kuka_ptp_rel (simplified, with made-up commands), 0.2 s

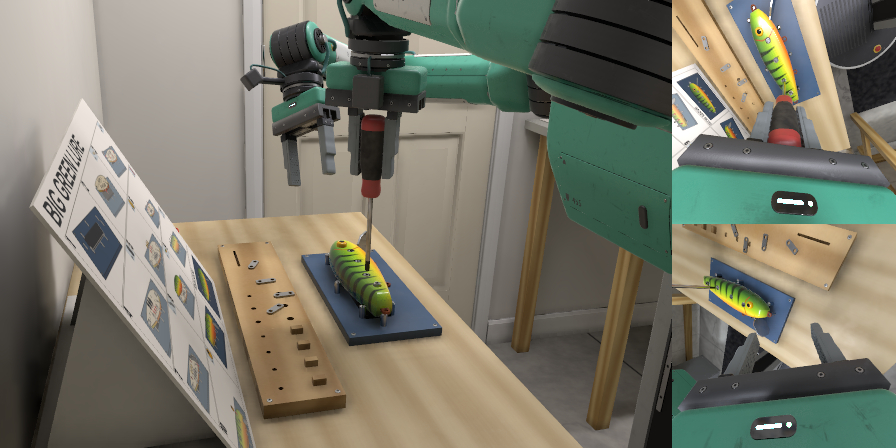R joints 75 64 -64 116 -73 81 -159, 513 -240 111, 0 49 -87, 50 -75 -43, 70. L joints 106 19 -87 105 107 -93 -37, 491 -14 181, 0 0 -100, -83 56 0, 29. Torso joints 570. Base. Camera 747 725 387, -26 -90 -34, -96 27 3

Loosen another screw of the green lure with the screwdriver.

L: PTP_REL {A1 -1.95, A2 -0.31, A3 2.20, A4 -0.20, A5 -1.34, A6 -2.05, A7 -25.35}
L: GRIP(18.7)
